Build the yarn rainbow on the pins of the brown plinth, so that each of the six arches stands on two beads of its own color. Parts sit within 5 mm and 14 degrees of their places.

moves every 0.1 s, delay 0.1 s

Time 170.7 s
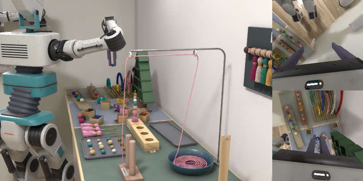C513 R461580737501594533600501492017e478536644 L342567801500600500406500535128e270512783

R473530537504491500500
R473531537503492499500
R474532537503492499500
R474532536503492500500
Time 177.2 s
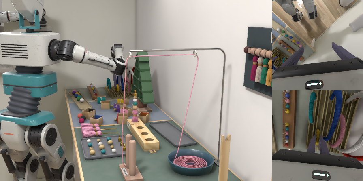C513 R467624793497599514597500525015e473575711 L342567801500600500406500535128e270512783

R487479497
R473485495
R461488498e497496508
R453488502e495492514
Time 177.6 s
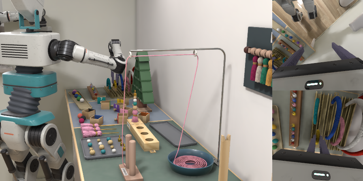C513 R459615792497599514597500525015e473572713 L342567801500600500406500535128e270512783

R450488507e492487521
R451489512e487488526
R454490515e485487527
R458492515e485486525
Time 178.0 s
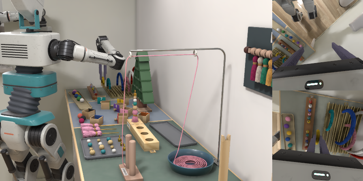C513 R440611795497599514597500525015e470568721 L342567801500600500406500535128e270512783

R469496512
R480499508
R491501504
hold
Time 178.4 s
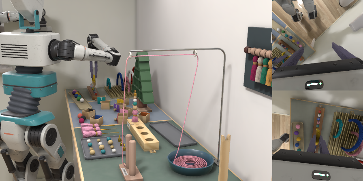C513 R426609800497599513597500525015e464565729 L342567801500600500406500535128e270512783

hold
hold
R500501500
R500503500500500499500
R500505500501500498500
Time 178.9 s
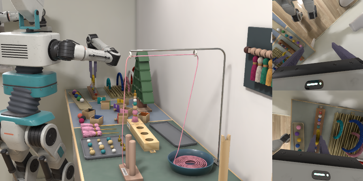C513 R425609800496599514597500525015e464565729 L342567801500600500406500535128e270512783

R500506500501500498500
R500506500
R500506500
R500506500
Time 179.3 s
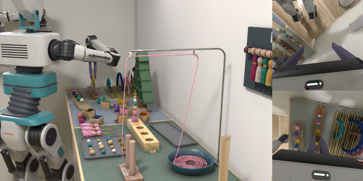C513 R425611800499599515597498525015e463566729 L342567801500600500406500535128e270512783

R500506500
R500505500
R500505500
R500505500
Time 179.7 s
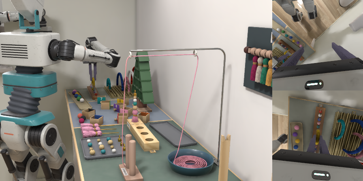C513 R425614800499599515597498525015e463567729 L342567801500600500406500535128e270512783

R500504500
R500503500500500500510
R500502500500500500509
hold
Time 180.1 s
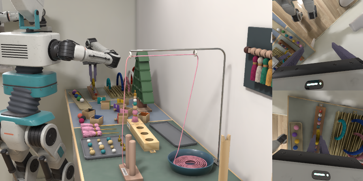C513 R425616800499599515597498525015e463568728 L342567801500600500406500535128e270512783

hold
hold
hold
R500488500500500500504
R502478502
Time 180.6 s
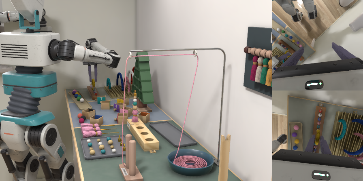C513 R425616801499599515597498525024e463568728 L342567801500600500406500535128e270512783

R510480510499500500500
R521489518499500501500
R530497525499500502500
R537501529
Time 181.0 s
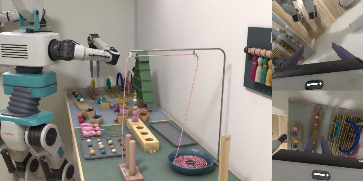C513 R430608805498599514597498525028e463563731 L342567801500600500406500535128e270512783

R538503529
R535505525
R525506518
R515506510
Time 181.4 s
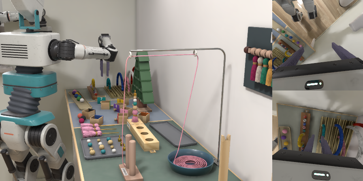C513 R445610816496599512597501525028e459559735 L342567801500600500406500535128e270512783

R507504506
R504502503501500500500
R502501502
hold
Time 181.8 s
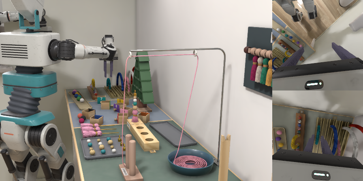C513 R450611819496599513597500525028e457558737 L342567801500600500406500535128e270512783

hold
hold
R500509500
R500518500
R500518500
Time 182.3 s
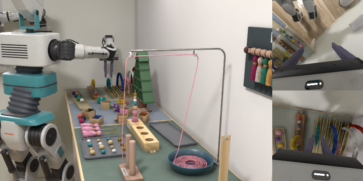C513 R450613820496599514597500525028e457559737 L342567801500600500406500535128e270512783

R500512500
R500506500
hold
hold
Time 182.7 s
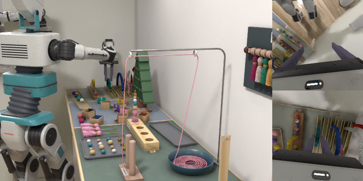C513 R450619820496599513597500525028e457562736 L342567801500600500406500535128e270512783

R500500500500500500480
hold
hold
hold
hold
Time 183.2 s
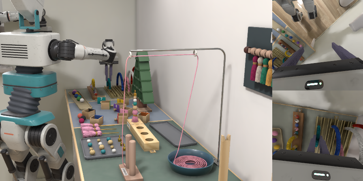C513 R450619820496599513597500525015e457562736 L342567801500600500406500535128e270512783

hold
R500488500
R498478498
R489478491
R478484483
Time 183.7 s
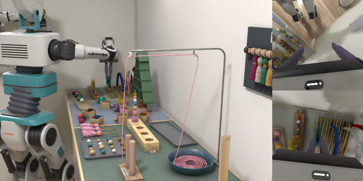C513 R450614819496599514597500525015e457560736 L342567801500600500406500535128e270512783

R470486475
R465485469
R464485468
R466486472
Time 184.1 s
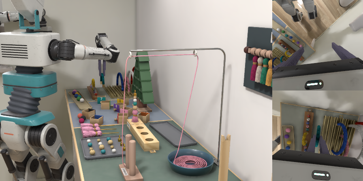C513 R438607809497599514597499525015e463561731 L342567801500600500406500535128e270512783

R473493481e503495498
R482499489
R491500496
hold
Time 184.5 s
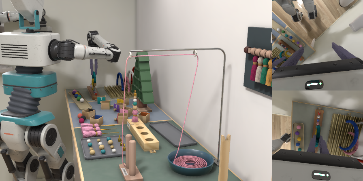C513 R426603801497599514597500525015e464560730 L342567801500600500406500535128e270512783

hold
hold
R500501500
R500503500
R500505500
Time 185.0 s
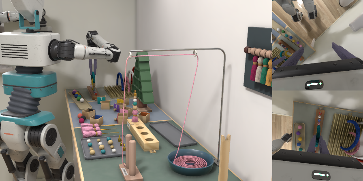C513 R425604800496599513597500525015e464560730 L342567801500600500406500535128e270512783

R500505500
R500505500
R500506500
R500506500
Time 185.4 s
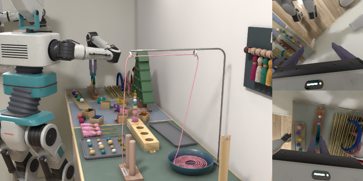C513 R425606800496599513597500525015e464561730 L342567801500600500406500535128e270512783

R500506500
R500505500
R500505500
R500506500
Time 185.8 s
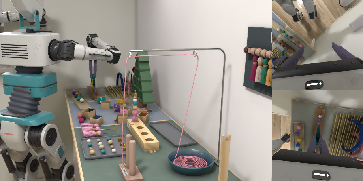C513 R425609800496599513597500525015e464562729 L342567801500600500406500535128e270512783

R500505500
R500503500
R500502500500500500510
R501501500500500500509
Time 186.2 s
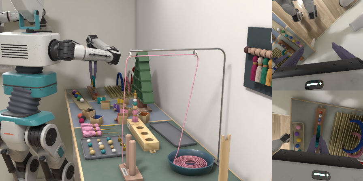C513 R425610800496599513597500525015e465563729 L342567801500600500406500535128e270512783

hold
R500500500
hold
hold
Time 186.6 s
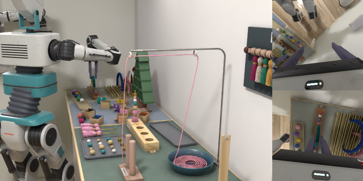C513 R425611800496599513597500525024e465563729 L342567801500600500406500535128e270512783

hold
hold
R501489500500500500497
R504479501
R517480502
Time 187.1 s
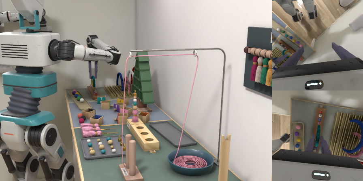C513 R425609800496599513597500525024e465562729 L342567801500600500406500535128e270512783

R531487504
R543491506501500500500
R549493506502500500500
R552494507503500501500
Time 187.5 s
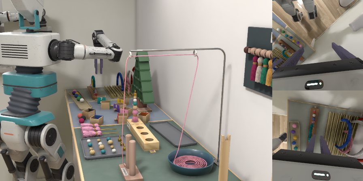C513 R438602802496599514597500525021e468558727 L342567801500600500406500535128e270512783

R552495508504500501500
R552497507504500501500
R552497507505500501500
R550498506505500500500
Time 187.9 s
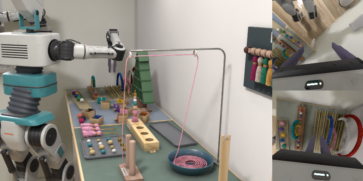C513 R460600805494598519597501525021e472556721 L342567801500600500406500535128e270512783

R546499505505500500500
R532500504504500500500
R519500503503501500500
R510499502
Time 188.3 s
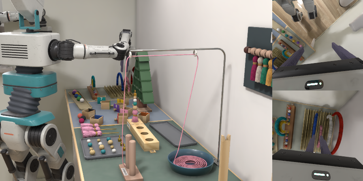C513 R479600807493597525597501525021e474555719 L342567801500600500406500535128e270512783

R505499501
R502500500
hold
hold
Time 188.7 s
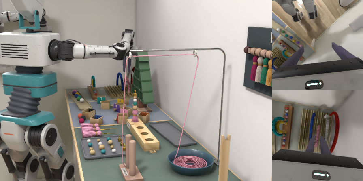C513 R482599807493596527597500525021e474555718 L342567801500600500406500535128e270512783

hold
R500512500
R500523500
R501527500
R500525501
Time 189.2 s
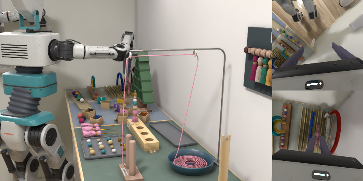C513 R483606807493596526597500525021e474558717 L342567801500600500406500535128e270512783

R499520500
R500513500
R500506500
hold
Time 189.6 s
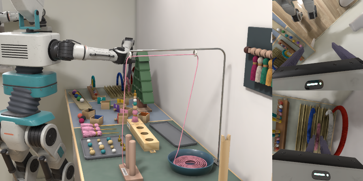C513 R483613808493596526597500525021e474561717 L342567801500600500406500535128e270512783

hold
R500500500500500500488
hold
hold
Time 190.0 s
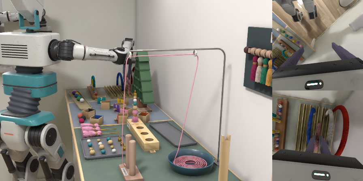C513 R482614808493596526597500525021e474561717 L342567801500600500406500535128e270512783

hold
hold
hold
R500485500
R500469500
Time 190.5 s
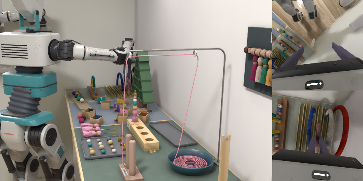C513 R482613807493596526597500525015e474561717 L342567801500600500406500535128e270512783

R499456501501500500500
R498451503
R494449507502501499500
R487452510503501498500
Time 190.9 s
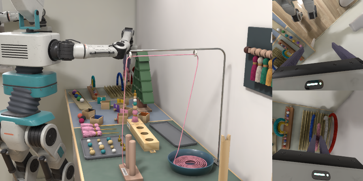C513 R482593809493596528597500524015e474553719 L342567801500600500406500535128e270512783

R475464509503501498500
R465479506503501499500
R456496501501500500500
R451509495499499501500
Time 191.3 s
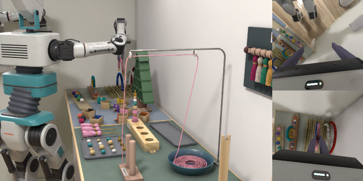C513 R470580812497595532597496522015e472547722 L342567801500600500406500535128e270512783

R450517490498499502500
R451519487497499502500
R451520486497499502500
R452521486497499502500
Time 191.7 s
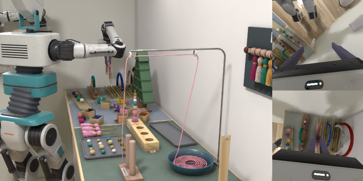C513 R445588807495596529597498524015e472553722 L342567801500600500406500535128e270512783

R454521486
R458520487498499501500
R469516490
R481512494
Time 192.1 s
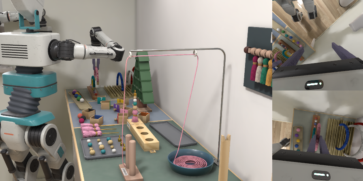C513 R428596802493596527597500525015e470557724 L342567801500600500406500535128e270512783

R491507498
hold
hold
hold
R501501500
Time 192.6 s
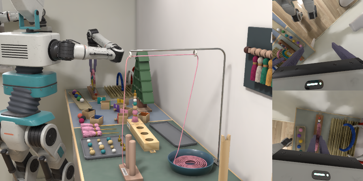C513 R425599801493596526597500525015e469559724 L342567801500600500406500535128e270512783

R501503499
R500505499
R500506500
R500506500
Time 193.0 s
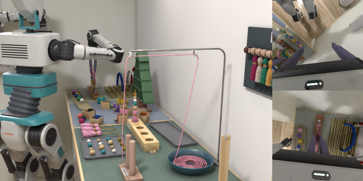C513 R425600801493596526597500525015e469560724 L342567801500600500406500535128e270512783

R500505500
R500505500
R500506500
R500506500
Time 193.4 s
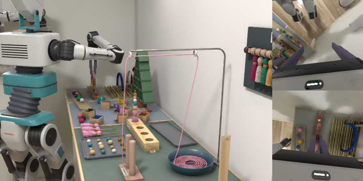C513 R425603801493596526597500525015e469561724 L342567801500600500406500535128e270512783

R500505500
R500505500
R500504500
R500503500500500499510
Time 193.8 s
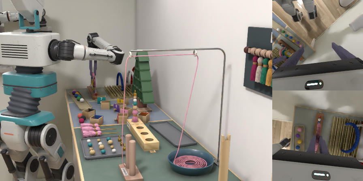C513 R425605801493596526597500525015e470562723 L342567801500600500406500535128e270512783

R500501500500500499509
hold
hold
hold
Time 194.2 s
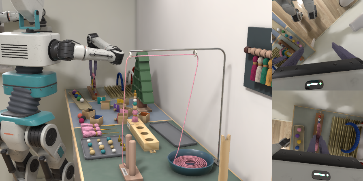C513 R425605801494596527597499525023e469562723 L342567801500600500406500535128e270512783

hold
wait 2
R501488500500500500504
R505478502
R517480508
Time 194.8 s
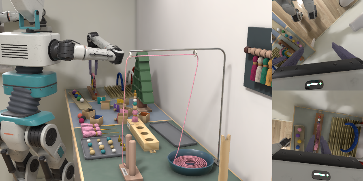C513 R426602801494596527597499525025e469561723 L342567801500600500406500535128e270512783

R530489514
R542495518
R549499520
R551500520
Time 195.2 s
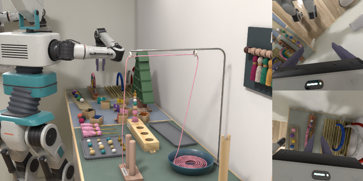C513 R440597807493596526597500525028e470558724 L342567801500600500406500535128e270512783

R551502519
R549504517501500500500
R545505515
R533506511
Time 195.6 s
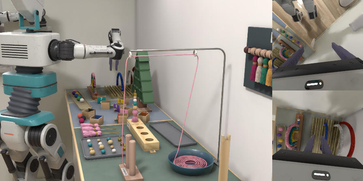C513 R462599815492596526597501525028e469555725 L342567801500600500406500535128e270512783

R518507506
R509505503
R505503502
R502502501
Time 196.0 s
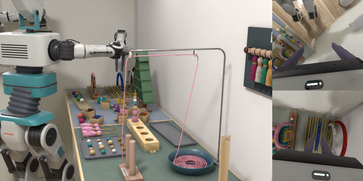C513 R470601817493596527597500525028e468554727 L342567801500600500406500535128e270512783

hold
hold
hold
R501509500
R500517501
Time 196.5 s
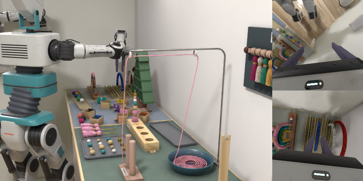C513 R470601817493596527597500525028e468555727 L342567801500600500406500535128e270512783

R500517501
R500512500
hold
R500502500
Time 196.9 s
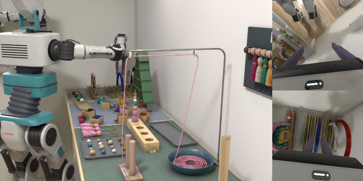C513 R470608817493596527597500525028e468557726 L342567801500600500406500535128e270512783

hold
R500500501500500500481
hold
hold
hold
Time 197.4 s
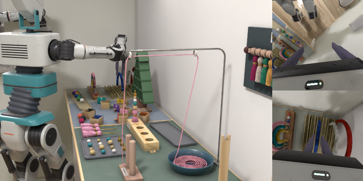C513 R470608818493596527597500525028e468558726 L342567801500600500406500535128e270512783

hold
hold
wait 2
R500489499
R498480499
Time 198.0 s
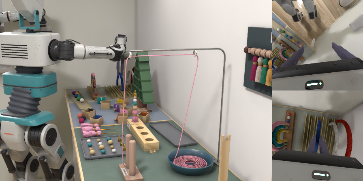C513 R470608818493596527597500525015e468558726 L342567801500600500406500535128e270512783

R490482497
R479489494
R469491490
R460492486
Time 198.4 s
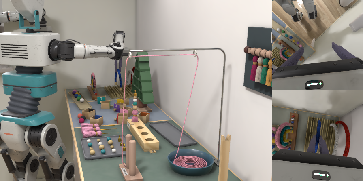C513 R466601816494596527597499525015e469555725 L342567801500600500406500535128e270512783

R457492484
R456492482
R456491482
R457491482
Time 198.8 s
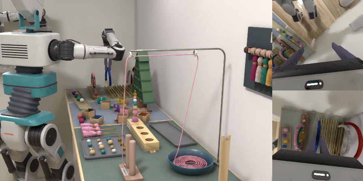C513 R447597810494596527597499525015e471556723 L342567801500600500406500535128e270512783

R460490484
R464491485
R472495489e494503507
R483499494
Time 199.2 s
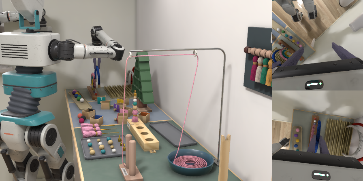C513 R430593802494596527597499525015e470556724 L342567801500600500406500535128e270512783

R492501498
hold
hold
hold
